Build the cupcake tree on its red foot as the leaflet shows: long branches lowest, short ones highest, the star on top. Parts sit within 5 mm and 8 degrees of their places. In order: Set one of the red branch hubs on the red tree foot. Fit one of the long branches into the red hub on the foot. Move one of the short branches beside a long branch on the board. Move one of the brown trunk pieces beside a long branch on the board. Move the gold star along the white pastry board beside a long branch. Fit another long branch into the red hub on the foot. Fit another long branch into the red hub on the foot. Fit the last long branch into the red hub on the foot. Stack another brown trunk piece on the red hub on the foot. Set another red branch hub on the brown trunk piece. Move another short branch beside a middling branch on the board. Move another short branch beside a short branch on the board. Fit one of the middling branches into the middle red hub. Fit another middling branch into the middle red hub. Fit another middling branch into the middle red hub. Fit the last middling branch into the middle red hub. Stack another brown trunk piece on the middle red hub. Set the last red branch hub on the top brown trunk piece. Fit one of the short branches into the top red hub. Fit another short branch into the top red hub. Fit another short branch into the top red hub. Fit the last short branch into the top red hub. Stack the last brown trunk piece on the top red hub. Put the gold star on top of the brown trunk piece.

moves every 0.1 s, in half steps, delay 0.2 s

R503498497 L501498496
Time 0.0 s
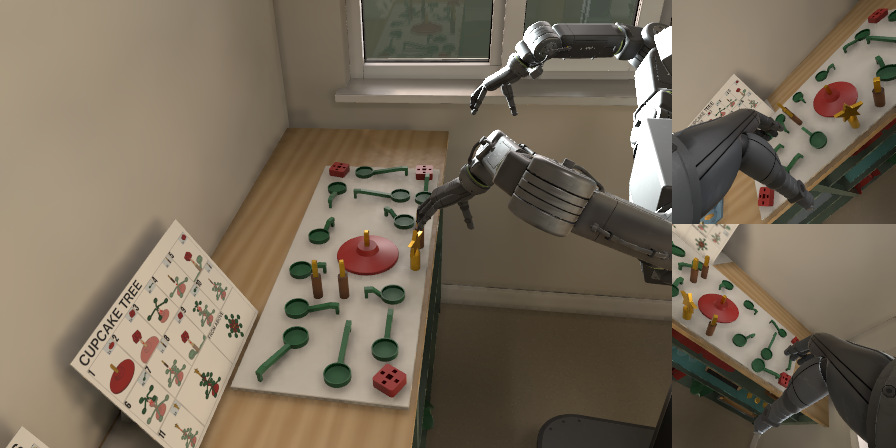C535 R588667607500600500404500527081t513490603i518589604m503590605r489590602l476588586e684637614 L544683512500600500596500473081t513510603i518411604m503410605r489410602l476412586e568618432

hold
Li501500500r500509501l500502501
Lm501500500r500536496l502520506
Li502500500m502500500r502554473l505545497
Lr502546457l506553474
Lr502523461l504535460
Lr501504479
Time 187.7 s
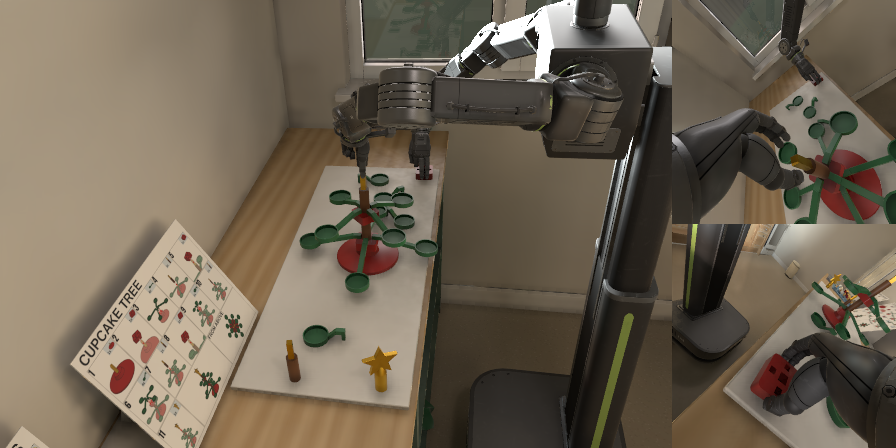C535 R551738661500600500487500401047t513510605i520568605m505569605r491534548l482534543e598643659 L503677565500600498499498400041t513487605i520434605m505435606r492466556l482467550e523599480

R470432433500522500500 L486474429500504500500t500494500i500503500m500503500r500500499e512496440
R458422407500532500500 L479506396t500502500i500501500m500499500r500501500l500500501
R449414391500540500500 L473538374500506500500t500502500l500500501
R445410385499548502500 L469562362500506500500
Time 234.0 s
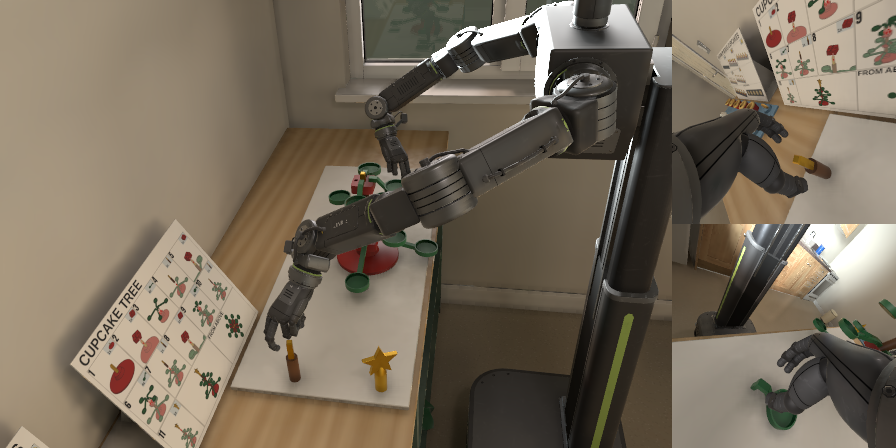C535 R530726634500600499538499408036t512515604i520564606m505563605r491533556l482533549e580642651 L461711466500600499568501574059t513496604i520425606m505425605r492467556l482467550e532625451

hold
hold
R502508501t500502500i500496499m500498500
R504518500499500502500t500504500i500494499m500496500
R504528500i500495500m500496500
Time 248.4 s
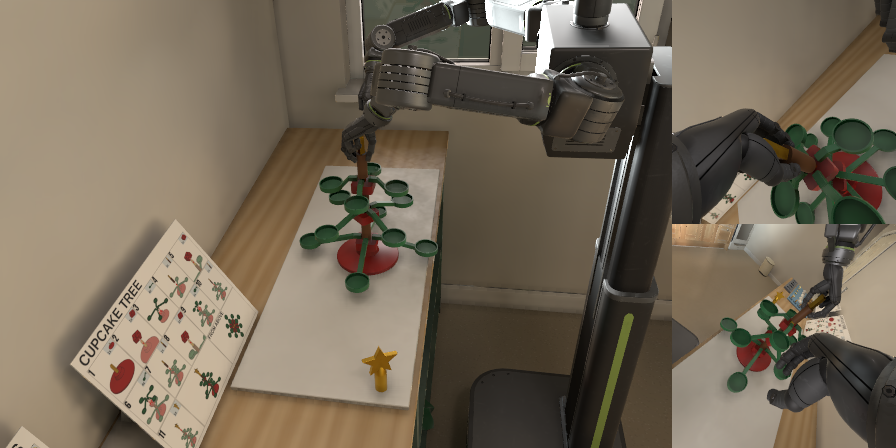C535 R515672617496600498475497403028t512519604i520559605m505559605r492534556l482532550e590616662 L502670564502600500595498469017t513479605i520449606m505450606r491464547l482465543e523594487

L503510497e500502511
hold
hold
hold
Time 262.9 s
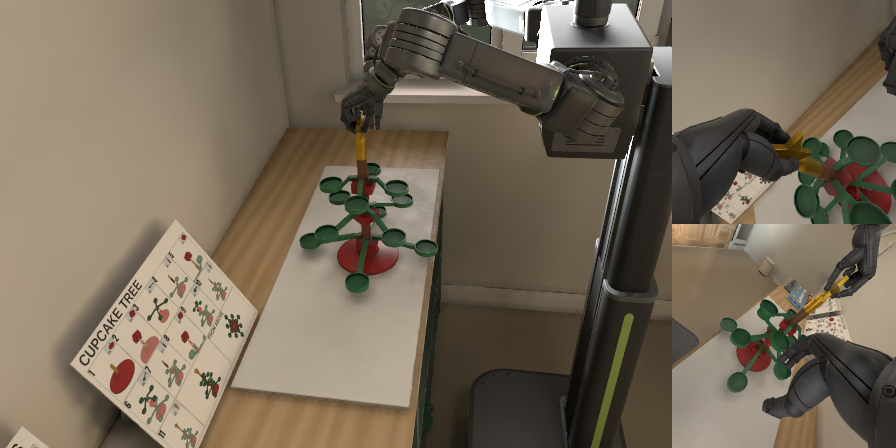C535 R515672617496600498475497403055t512506604i520573605m506573605r492534556l482532550e590616662 L502651564497600499595503470009t514473605i520451605m506453606r491464547l482465543e529579486

L503492499t499510500i500489500m500487500r500500503
L503476497t499514500i500485500m500483500r500501503l500502504
L503458497t499517500i500482500m500481500r501502504
L504442495t500516500i500484500m500483500r500502505l500500504
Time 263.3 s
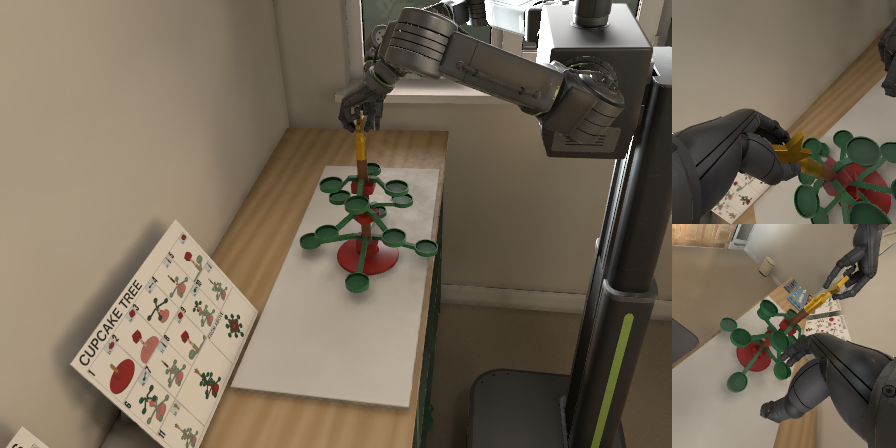C535 R515672617496600498475497403060t512503604i520575605m506575605r492534556l482532550e590616662 L502650564497600499595502470024t513480605i520443605m506444606r491464549l481466544e529579486

L504436491t500510500r500501504l501500503e516472485
L498452471r500500504l501500503e516478470
L492476448r500500502e513490449
L482500412e511506419
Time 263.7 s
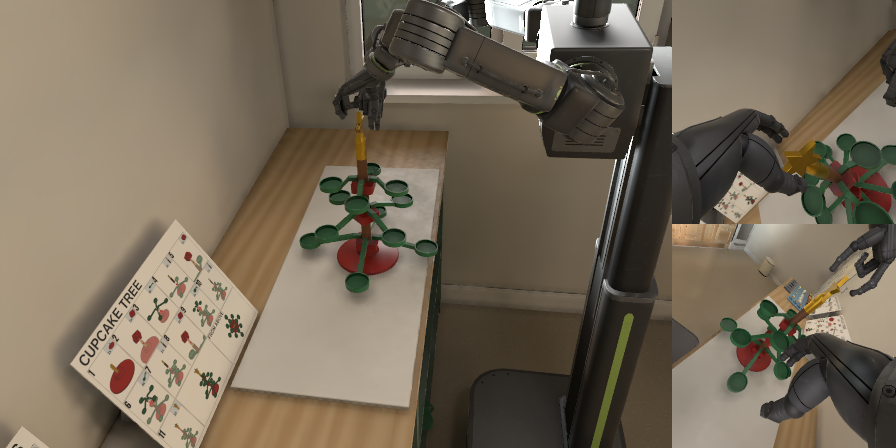C535 R515672617496600498475497403060t512503604i520575605m506575605r492534556l482532550e590616662 L502640563497600500595503470060t513497605i520425605m506424606r491466554l482467549e532574483

L476514382e514520390
L471522361e521528376
L471524356e530534375
L475522369e534536387
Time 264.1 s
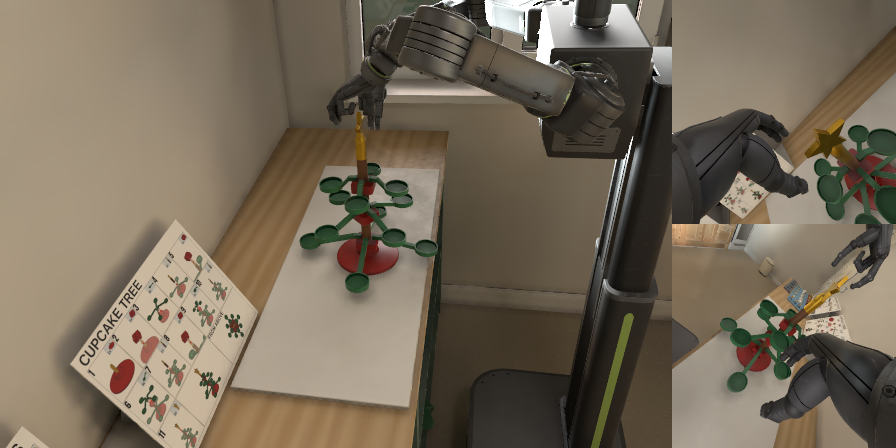C535 R515672617496600498475497403060t512503604i520575605m506575605r492534556l482532550e590617662 L499641549497600500595503470060t513497605i520425605m506424606r491466555l482467550e533575472

L480520390e533536406
L485514415e528528431
L491510439
L494506464
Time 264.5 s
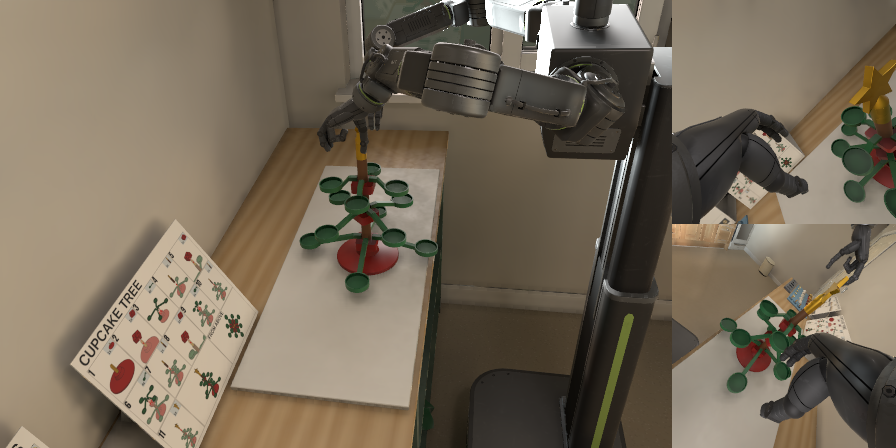C535 R515672617496600498475497403060t512503604i520575605m506575605r492534556l482532550e590616662 L495645528497600500595503469060t513497605i520425605m506424606r491466555l482467550e539581452

hold
hold
hold
hold
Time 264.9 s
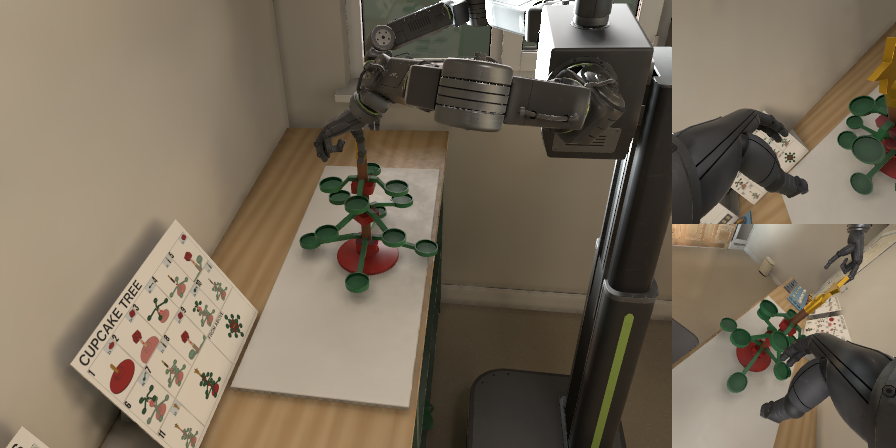C535 R515672617496600498475497403060t512503604i520575605m506575605r492534556l482532550e590616662 L493646522497600500595503470060t513497605i520425605m506424606r491466555l482467550e542584445

hold
hold
L502498501
R502498501
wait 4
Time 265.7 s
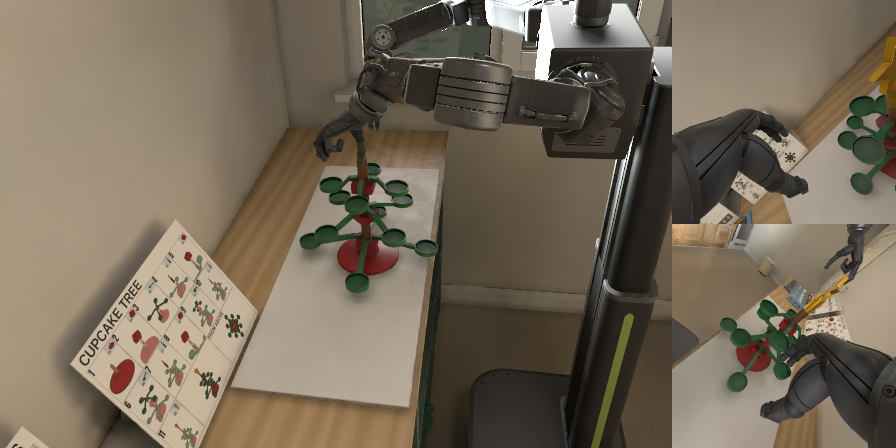C535 R515672617496600498475497403060t512503604i520575605m506575605r492534556l482532550e590616662 L493646523497600500595503470060t513497605i520425605m506424606r491466555l482467550e542583446

hold
hold
hold
hold
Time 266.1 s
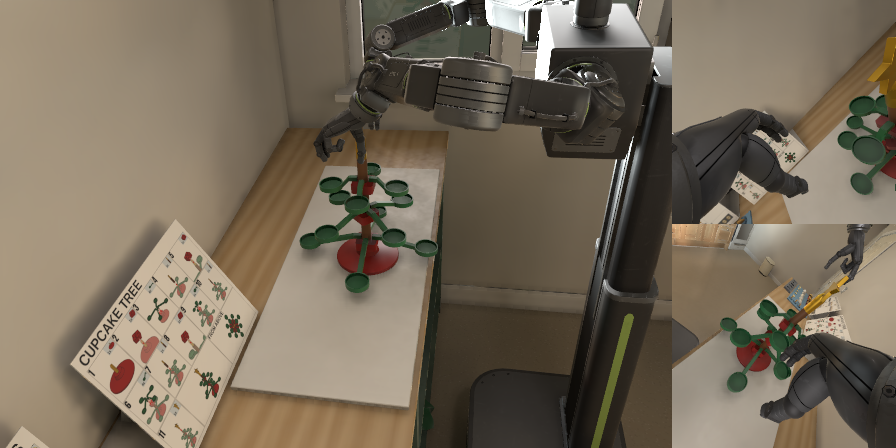C535 R515672617496600498475497403060t512503604i520575605m506575605r492534556l482532550e590616662 L493646523497600500595503470060t513497605i520425605m506424606r491466555l482467550e542583446

hold
hold
hold
hold
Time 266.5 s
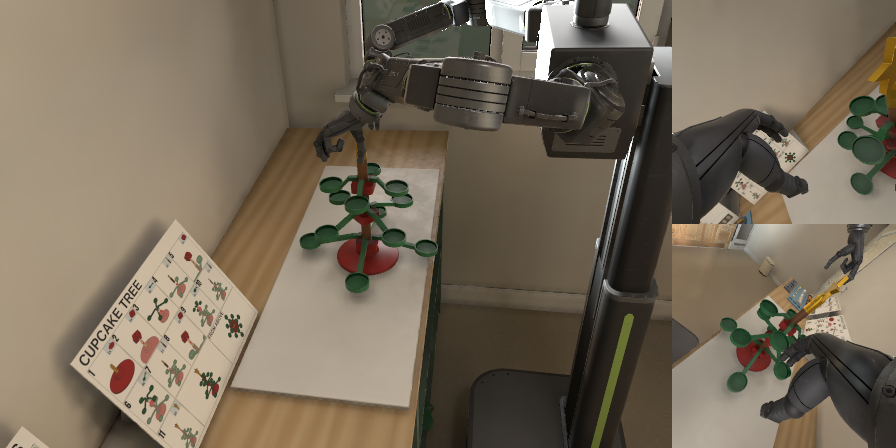C535 R515672617496600498475497403060t512503604i520575605m506575605r492534556l482532550e590616662 L493646523497600500595503470060t513497605i520425605m506424606r491466555l482467550e542583446

done
